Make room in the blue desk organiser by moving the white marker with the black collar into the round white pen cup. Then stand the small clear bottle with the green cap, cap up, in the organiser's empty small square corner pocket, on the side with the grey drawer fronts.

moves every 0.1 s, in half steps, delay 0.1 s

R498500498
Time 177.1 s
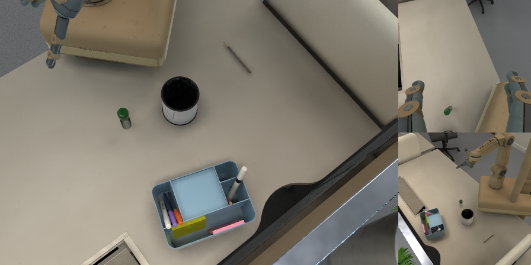C571 R443651347440577477461498592106t500437622i510562623m490562623e451597406

R504502496500494498500t500506500i500494500m500494500
R514506494500482494500t500512500i500489500m500489500
R524510489500472492500t500511500i500489500m500489500
R534514485500466492500t500510499i500490499m500490499
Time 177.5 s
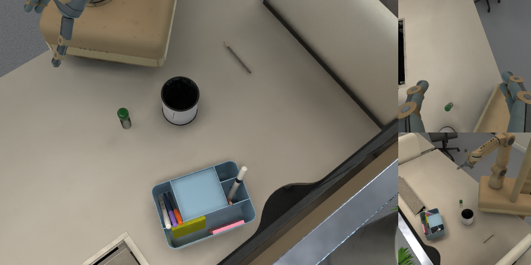C571 R447652346446579470450499587091t500447623i510553624m490553624e450597407

R540516483500464492500t500507499i500490499m500490499
R542516483500462492500t500506500i500489500m500489500
R542516483500462492500t500505500i500488500m500488500
R542518483500462492500t500506500i500488500m500488500
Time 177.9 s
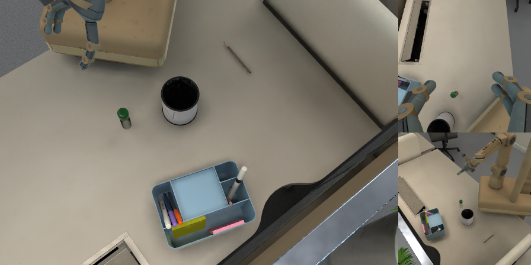C571 R457656342460581456428502570072t500454622i510540623m490540623e449597409

R542518483500462492500t500507500i500489500m500489500
R542516483500464492500t500508500i500495500m500495500
R540516481500464492500t500509500i500496500m500496500
R540516481500464492500t500509500
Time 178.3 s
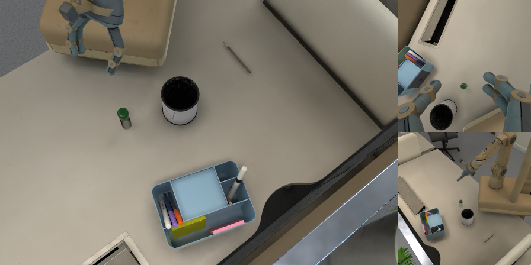C571 R467660338478582448412506547054t500463622i510531623m490531623e448597409

R542516483500464494500t500499500i500496500m500496500
R542516483500464494500t500508499i500491499m500491499
R542516481500464492500t500502500i500499500m500499500
R542516481500464494500t500509499i500496499m500496499
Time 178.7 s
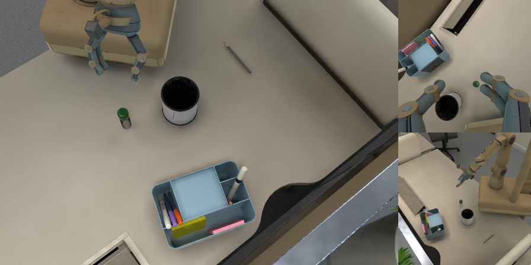C571 R477663334497583444403511521042t500469622i510525623m490525623e450597407

R540516481500464494500t500500501i500504500m500504500
R540516481500466494500t500499500
R542518481498466494500
R542518481496466494500
